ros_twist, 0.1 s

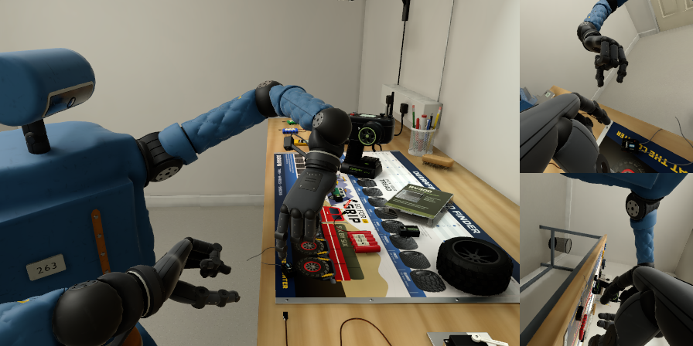R 522 138 966, 39 81 -44, -84 51 20, 28, tips 17 15 124, 26 77 125, 6 44 75, -13 41 67. L 537 295 972, 0 0 -100, -28 96 0, 48, tips 17 -2 123, 28 -90 125, 6 -44 74, -13 -40 67. Camera 907 -133 1333, -69 63 -37, 68 73 -3

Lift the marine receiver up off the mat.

right_twist: {linear: {x: 0.006, y: 0.204, z: 0.017}, angular: {x: 0.00, y: 0.00, z: 0.00}}
right_gripper: {position: 0.028}
right_thumb: {thumb_x: 0.000, thumb_y: 0.000, thumb_z: 0.000}
right_index: {index_x: 0.000, index_y: 0.000, index_z: 0.000}
right_middle: {middle_x: 0.000, middle_y: 0.000, middle_z: 0.000}
right_ring: {ring_x: 0.000, ring_y: 0.000, ring_z: 0.000}
left_twist: {linear: {x: 0.008, y: 0.043, z: 0.014}, angular: {x: 0.03, y: 0.00, z: 0.69}}
left_gripper: {position: 0.048}
left_thumb: {thumb_x: 0.000, thumb_y: 0.000, thumb_z: 0.000}
left_index: {index_x: 0.000, index_y: 0.000, index_z: 0.000}
left_middle: {middle_x: 0.000, middle_y: 0.000, middle_z: 0.000}
left_ring: {ring_x: 0.000, ring_y: 0.000, ring_z: 0.000}
